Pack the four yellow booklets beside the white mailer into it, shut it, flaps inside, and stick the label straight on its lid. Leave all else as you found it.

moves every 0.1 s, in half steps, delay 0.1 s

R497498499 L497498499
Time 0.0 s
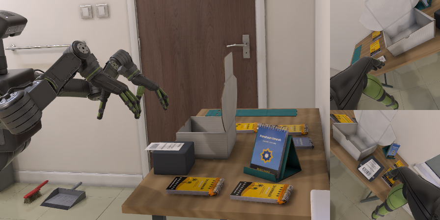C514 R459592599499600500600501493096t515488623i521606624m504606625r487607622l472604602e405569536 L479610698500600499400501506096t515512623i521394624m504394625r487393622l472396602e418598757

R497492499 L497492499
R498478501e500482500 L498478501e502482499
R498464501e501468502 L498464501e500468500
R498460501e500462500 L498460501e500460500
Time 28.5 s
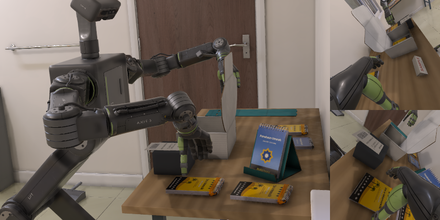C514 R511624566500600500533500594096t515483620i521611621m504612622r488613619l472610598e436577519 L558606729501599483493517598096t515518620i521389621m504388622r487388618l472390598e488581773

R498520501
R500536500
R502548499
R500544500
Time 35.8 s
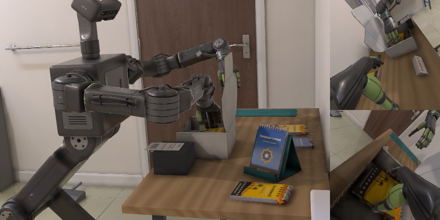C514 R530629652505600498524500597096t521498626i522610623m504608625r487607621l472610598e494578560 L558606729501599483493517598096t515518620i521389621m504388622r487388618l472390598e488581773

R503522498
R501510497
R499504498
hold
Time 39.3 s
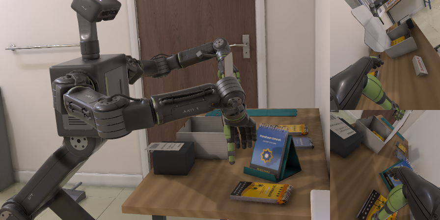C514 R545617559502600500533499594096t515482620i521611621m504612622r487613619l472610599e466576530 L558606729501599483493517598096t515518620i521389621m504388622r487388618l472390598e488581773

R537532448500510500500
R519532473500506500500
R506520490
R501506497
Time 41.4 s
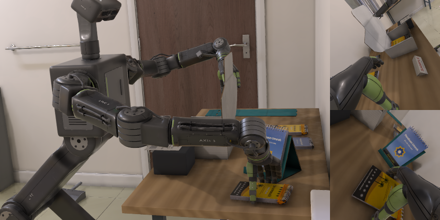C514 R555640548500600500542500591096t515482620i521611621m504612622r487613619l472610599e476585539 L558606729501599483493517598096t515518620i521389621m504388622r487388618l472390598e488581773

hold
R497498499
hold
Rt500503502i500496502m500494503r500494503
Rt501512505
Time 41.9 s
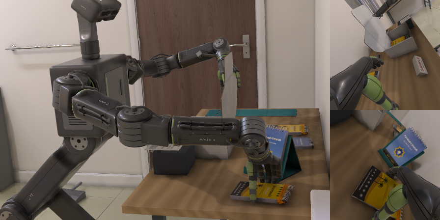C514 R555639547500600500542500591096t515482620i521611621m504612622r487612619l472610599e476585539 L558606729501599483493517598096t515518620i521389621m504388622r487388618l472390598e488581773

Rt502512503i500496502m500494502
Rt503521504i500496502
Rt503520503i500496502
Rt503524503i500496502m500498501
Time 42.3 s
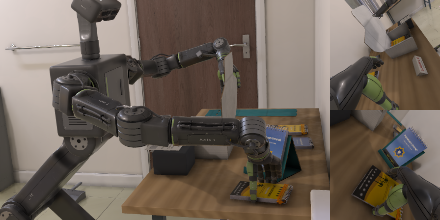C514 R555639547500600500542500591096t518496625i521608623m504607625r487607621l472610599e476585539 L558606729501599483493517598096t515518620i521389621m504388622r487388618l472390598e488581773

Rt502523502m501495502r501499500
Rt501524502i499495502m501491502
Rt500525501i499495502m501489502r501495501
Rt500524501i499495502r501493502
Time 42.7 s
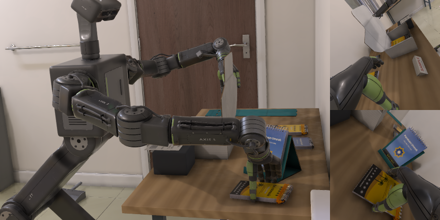C514 R555639547500600500542500591096t519500626i521611622m504609625r488609621l472610599e476585539 L558606729501599483493517598096t515518620i521389621m504388622r487388618l472390598e488581773

Rr501491502
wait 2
R497482499
R496462500m500494500r500497501
R485442511t498524501m500492501r500496502e478474478
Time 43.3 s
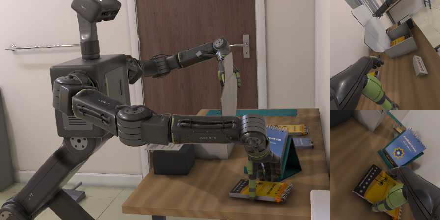C514 R555637548500600500542500591095t521500626i521611622m504609625r488608621l472610599e476584539 L558606729501599483493517598096t515518620i521389621m504388622r487388618l472390598e488581773

R470432524m500490501r500495502e464468466
R451436543t497522501i500493503m501489502r500492503e445476458
R436448558m502489502r501490503e438484457
R432456563502498499500r502489503e439488464
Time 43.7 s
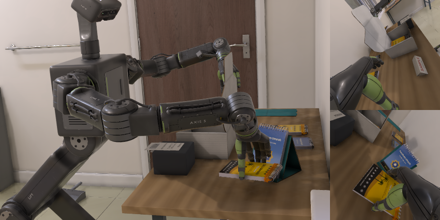C514 R546623556501600499542500591095t520500626i521611622m503609625r487608622l472610599e465578530 L558606729501599483493517598096t515518620i521389621m504388622r487388618l472390598e488581774

R430458566e448484470
R431458568
R431462568500498500500
R431464568
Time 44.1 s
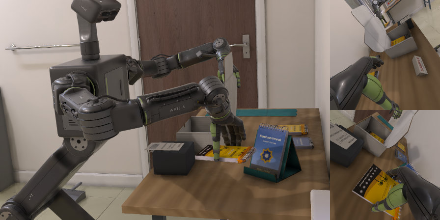C514 R533615569501600499541500591095t520499626i521610622m504609625r488608622l472610599e456575525 L558606729501599483493517598096t515518620i521389621m504388622r487388618l472390598e488582773

R432466570501496497500
R434472573501494497500
R436480577501494497500
R441488581500492496500e500488500
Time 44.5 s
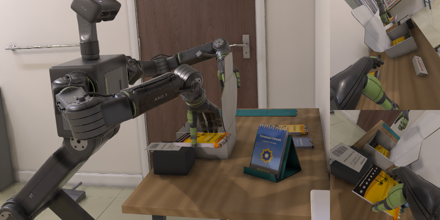C514 R517609587503600499538500593095t520499626i521610622m504609625r488608622l472610599e449573522 L558606729501599483493517598096t515518620i521389621m504388622r487388618l472390598e488582773

R448496586499490494500e515488505
R468500593499490494500e541490515
R487500598498492497500
R505496599498494497500
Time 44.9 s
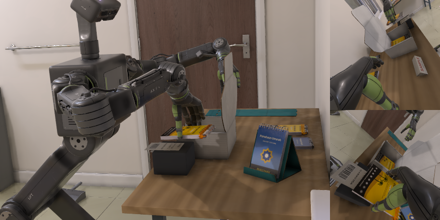C514 R510608605507600498532500595095t520499626i521610622m504609625r488608622l472610599e454571524 L558606729501599483493517598096t515518620i521389621m504388622r487388618l472390598e488581773

R515496598501496497500
R526492596501496497500
R531490593e585486566
R534490591e577480573
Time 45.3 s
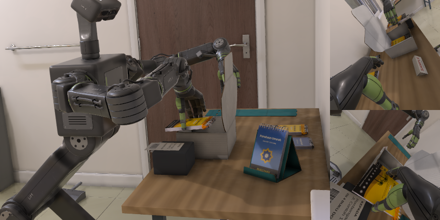C514 R515608627509600497529500596095t520499626i521610622m504609625r488608622l472610599e473569535 L558606729501599483493517598096t515518620i521389621m504388622r487388618l472390598e488581773

R536492590e571482579
R535492588
R532492583501498497500
R525502562
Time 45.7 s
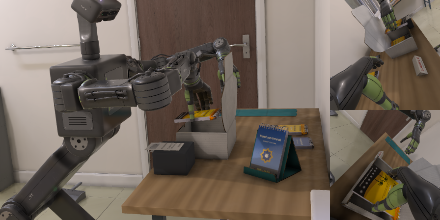C514 R524606649509600497528501596095t520499626i521610622m504609625r488608622l472610599e491565556 L558606729501599483493517598096t515518620i521389621m504388622r487388618l472390598e488581773

R515506538
R505504516
hold
hold
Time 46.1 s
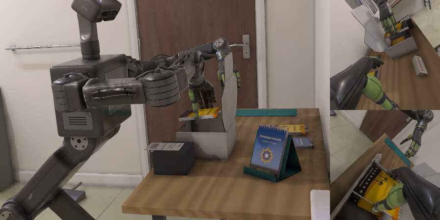C514 R526608654509600497528500596095t520499626i521610622m504609625r488608622l472610599e494566561 L558606729501599483493517598096t515518620i521389621m504388622r487388618l472390598e488581773

R499498498
hold
R504502495500498500500
R511506491500496500500
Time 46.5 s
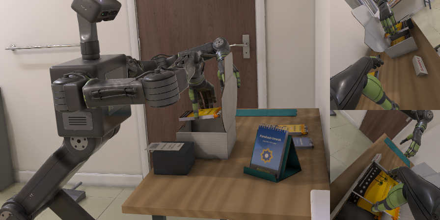C514 R527608654509600497528500596095t520499626i521610622m504609625r488608622l472610599e494566561 L558606729501599483493517598096t515518620i521389621m504388622r487388618l472390598e488581773

R515516486502494499500
R515528486502492499500
R511544491
R505556497e500524500
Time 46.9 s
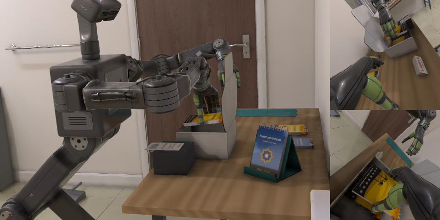C514 R530613652509600498524500597095t520499626i521610622m504609625r488608622l472610599e494570560 L558606729501599483493517598096t515518620i521389621m504388622r487388618l472390598e488582773

R501562497e500524500
R501556497e499530503 Le502502499
R501544497
R505526497
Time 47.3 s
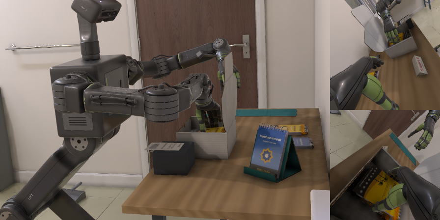C514 R531627652510600498523500597095t520499626i521610622m504609625r488608622l472610599e493577560 L558606729501599483493517598096t515518620i521389621m504388622r487388618l472390598e488581773

R503520498
R502510499
hold
hold
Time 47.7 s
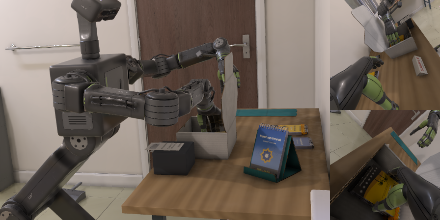C514 R532630652510600498523500597095t521499626i521610622m504609625r488608622l472610599e493579560 L558606729501599483493517598096t515518620i521389621m504388622r487388618l472390598e488581773

hold
Rt498512501i500497501m500498500r500499500
Rt499500500i500501500m499500500r499500500
Rt500498500i500502499m500502499r500502499l500502498
R499498498t500496500i500505497m500504498r500504498l500504497
R498478497t499491497i500506496m500507495r501504497l500505496
R496454498t496487495i500507495m500503498r500504497l500501499
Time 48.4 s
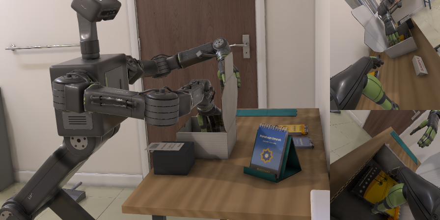C514 R532630652509600498523500597096t521495625i521611622m504612623r488611620l472611597e493579560 L558606729501599483493517598096t515518620i521389621m504388622r487388618l472390598e488582773

R496426500i500503498m500499500r500501499l500498501
R494414494t496494497i500499499l500497502 L497496499
R487424466
R480446433i500501499l500499501e467472447
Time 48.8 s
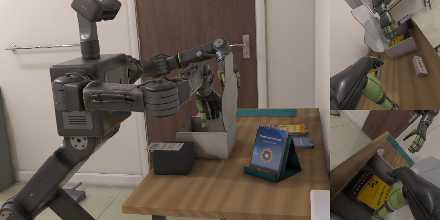C514 R532614650510599498523500597096t516483621i521610622m504613622r488613619l472610598e493573560 L558606730501598483493517598096t515518620i521389621m504388622r487388618l472390598e488581773

R474468411e454486432
R471482403i500503498e445498430 Le500500500
R470492402e440506433
R469496403e435508436 Le502508499
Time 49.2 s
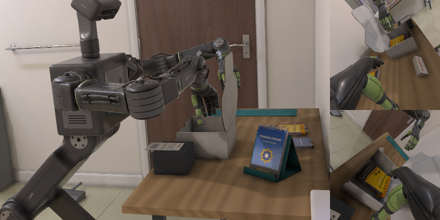C514 R526609631510599498523499597096t515482620i521608623m504612622r488613619l472610598e484569545 L558606729501599483493517598096t515518620i521389621m504388622r487388618l472390598e488581773

R470494402
R470498402498500501500
R472496401
R472498401
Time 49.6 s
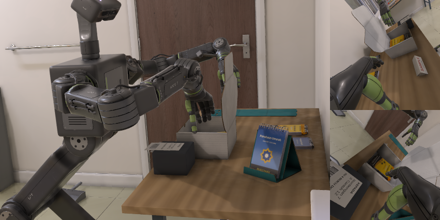C514 R520608609510599498523500597096t515482620i521607623m504612622r488613619l472610598e468572531 L558606729501598483493517598096t515518620i521389621m504388622r487388618l472390598e488582773

R472496401e422500462
R475494401
R477494400
R479496401
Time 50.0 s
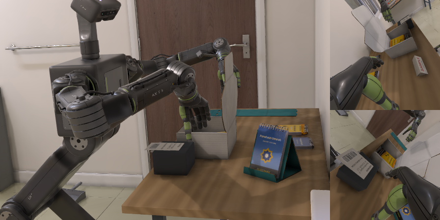C514 R514607585510599498523500597096t515482620i521607623m504612623r488613619l472610598e447573521 L558606729501598483493517598096t515518620i521389621m504388622r487388618l472390598e488582773

R479496401
R480496405
R482498422
R485498442
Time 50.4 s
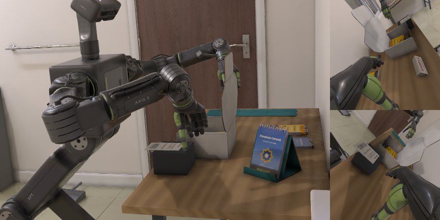C514 R510607565510599498523500597096t515482620i521607623m504612623r488613619l472610598e435574519 L558606729501599483493517598096t515518620i521389621m504388622r487388618l472390598e488582773

R491498468
hold
hold
hold
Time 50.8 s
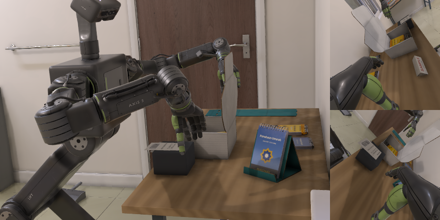C514 R509607561510599498523500597096t515482620i521607623m504612623r488613619l472610598e433574518 L558606729501599483493517598096t515518620i521389621m504388622r487388618l472390598e488582773

hold
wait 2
R500498500
hold
hold
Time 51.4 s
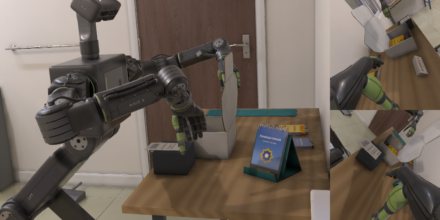C514 R509607561510599497523500597096t515482620i521607623m504612623r488613619l472610598e433574518 L558606729501599483493517598096t515518620i521389621m504388622r487388618l472390598e488582773

hold
B500503497
B498513488
B497527476
B496539466
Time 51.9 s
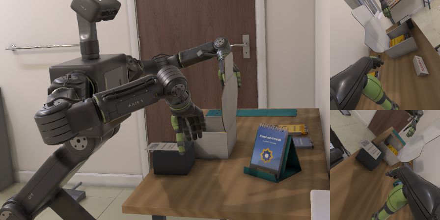C514 R508607561510600498525500597096t515482620i521607623m504612623r488613619l472610598e432573521 L559605728501599483494517598096t515518620i521389621m504388622r487388618l472390598e490582775

B495548458
B495554453
B495555452
B496550456
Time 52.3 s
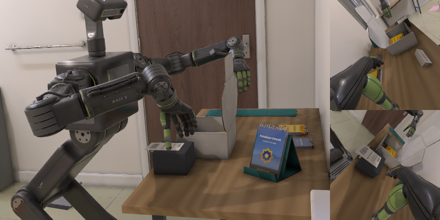C514 R501607573509599496536500593096t515482620i521607623m504612623r488613619l472610598e420573541 L571606733499599483506517598096t515518620i521389621m504388622r487388618l472390598e509582786

B496543462
B497532471
B498519482
hold
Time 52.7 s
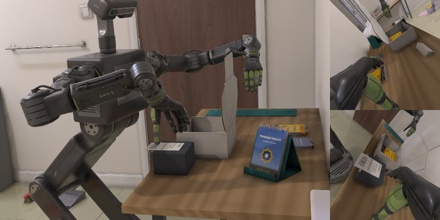C514 R495606584509599495547501588096t515482620i521607623m504612623r488613619l472610598e410574562 L584606735497598483518518597096t515518620i521389621m504388622r487388618l472390598e528582794

hold
hold
hold
hold
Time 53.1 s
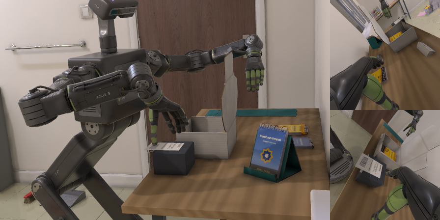C514 R494607584509600495548500588096t515482620i521607623m504612623r488613619l472610598e409574563 L585605733497599483519517597096t515518620i521389621m504388622r487388618l472390598e530582794

hold
hold
R497500499
hold
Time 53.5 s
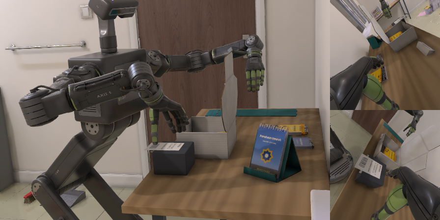C514 R494607585509599495548500588096t515482620i521607623m504612623r488613619l472610598e410574563 L585606734497598483519517597096t515518620i521389621m504388622r487388618l472390598e530582795

hold
L510504481502500499500
L523512456504502500500
L536522435506504499500
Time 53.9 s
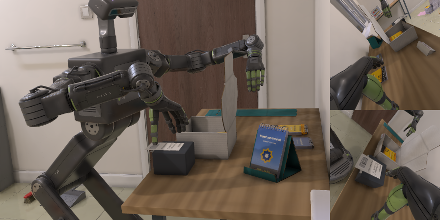C514 R494607585509599495548500588096t515482620i521607623m504612623r488613619l472610598e409574563 L587607731497599484519516597096t515518620i521389621m504388622r487388618l472390598e534585790

L545526418510502497500
L548526412510502497500
L548526412510504497500
L548528412510504497500
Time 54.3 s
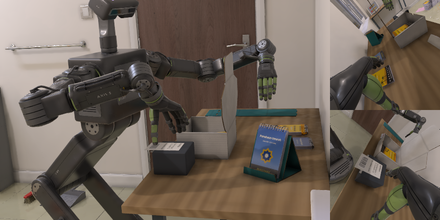C514 R494607584509599495548500588096t515482620i521607623m504612623r488613619l472610598e409574563 L596612716497599490521511597096t515518620i521389621m504388622r487388618l472390598e543591776

L548528412509504495500
L548528412509504495500
L545530418509502495500
L531532445505502497500
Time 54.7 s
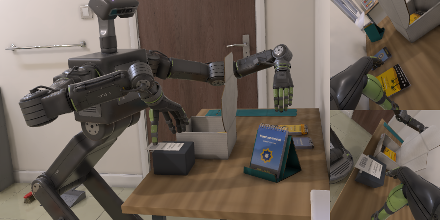C514 R494607584509599495548500588096t515482620i521607623m504612623r488613619l472610598e409574563 L607619697499600497524503597096t515518620i521389621m504388622r487388618l472390598e553590753

L514534473
L506520494501500497500
L501506502
hold
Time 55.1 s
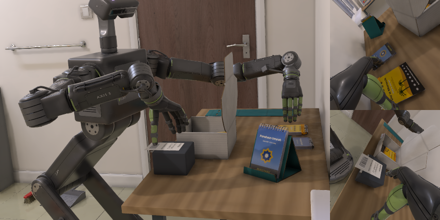C514 R494607584509599495548500588096t515482620i521607623m504612623r488613619l472610598e409573563 L611625689500600500525500597096t515518620i521389621m504388622r487388618l472390598e554589742

hold
hold
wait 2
L498498504
hold
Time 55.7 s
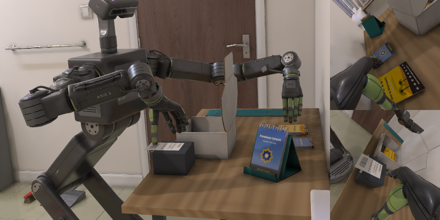C514 R494607584509599495548500588096t515482620i521607623m504612623r488613619l472610598e409574563 L612625689500600500525500597096t515518620i521389621m504388622r487388618l472390598e554589742

hold
hold
L496512505
L492528507
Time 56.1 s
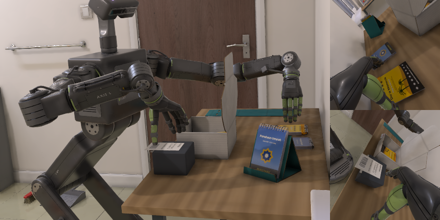C514 R494607584509599495548500588096t515482620i521607623m504612623r488613619l472610598e409574563 L611625689500600500525500597096t515518620i521389621m504388622r487388618l472390598e554589742

L489540509
L489544509
L491540505e494516510
L495530503
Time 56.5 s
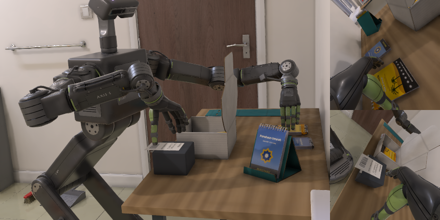C514 R494607584509599495548500588096t515482620i521607623m504612623r488613619l472610598e409574563 L610635691500600500525500597096t515518620i521389621m504388622r487388618l472390598e553594745

L498522501
L498516501
hold
hold
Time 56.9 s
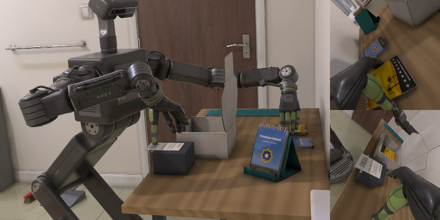C514 R494607584509599495548500588096t515482620i521607623m504612623r488613619l472610598e409573563 L609639691500600499525500597096t515518620i521389621m504388622r487388618l472390598e552596746

hold
L498498501
L498494501
hold
L498494501
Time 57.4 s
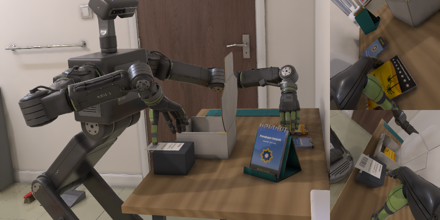C514 R494607584509600495548500588096t515482620i521607623m504612623r488613619l472610598e409573563 L609639691500600500525500597096t515518620i521389621m504388622r487388618l472390598e552596746

hold
hold
Lt500496502i500504502m500506503r500505503
Lt501487505
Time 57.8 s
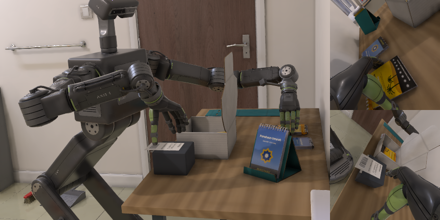C514 R494607584509599495548500588096t515482620i521607623m504612623r488613619l472610598e409573563 L609638691500600500525500597096t515518620i521389621m504388622r487388618l472390598e552595746

Lt501489503i500504502m500506502
Lt502482504i500504502m500499500r500502501
Lt502483503i500504502m500504501
Lt502479504m500506502
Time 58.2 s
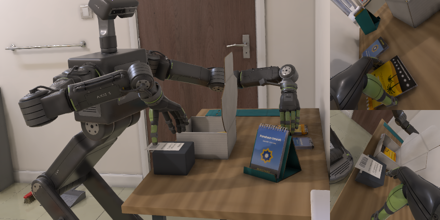C514 R494607584509599495548500588096t515482620i521607623m504612623r488613619l472610598e409573563 L609638691500600500525500597096t517505624i521392623m504392624r488392621l472390598e552595746

Lt502479503m500509502
Lt502478503i501505502m500510502r500503501
Lt502476502i501505502m499511501r500504501
Lr500506501
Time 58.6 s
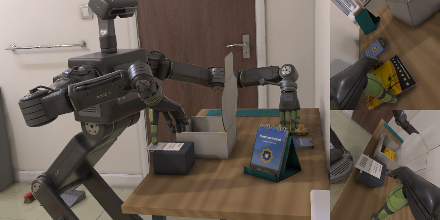C514 R494607584509599495548500588096t515482620i521607623m504612623r488613619l472610598e409573563 L610638691501600501525499597096t518502626i521390623m504392625r487392621l472390598e552595746

Li501505502
hold
L497500499
L497484499
L495466503
L479446512
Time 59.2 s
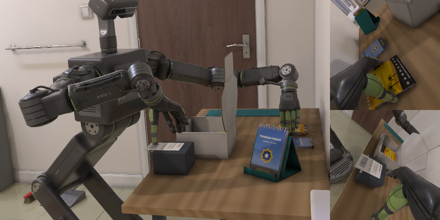C514 R494607584509600495548500588096t515482620i521607623m504612623r488613619l472610598e409573563 L609637691500600501526499597096t520502626i521390622m503392625r487393621l472390598e553595745

L460438523
L438450536
L419464545
L411474550e462504598
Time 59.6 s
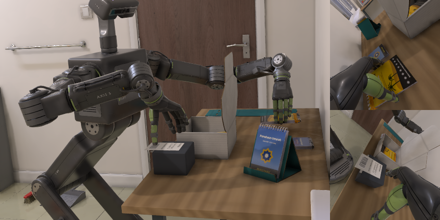C514 R494607584509599495548500588096t515482620i521607623m504612623r488613619l472610598e409573563 L602626695501600500525500597096t521502626i521390622m503392625r487393621l472390598e550595757

L409476551e458490599
L408478549
L408478549
L407476547
